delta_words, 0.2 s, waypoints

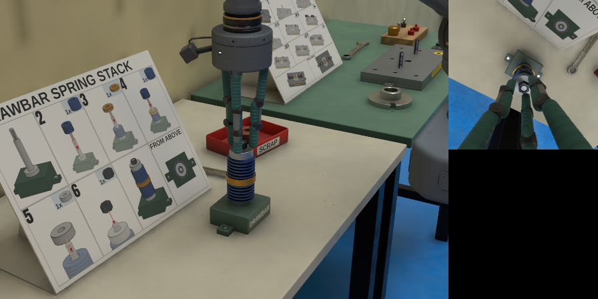R 28 472 1080, 0 100 0, -69 0 72, 29. Camera 631, 0 41 91, 100 0 0

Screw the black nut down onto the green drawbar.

R right 1 ccw 29
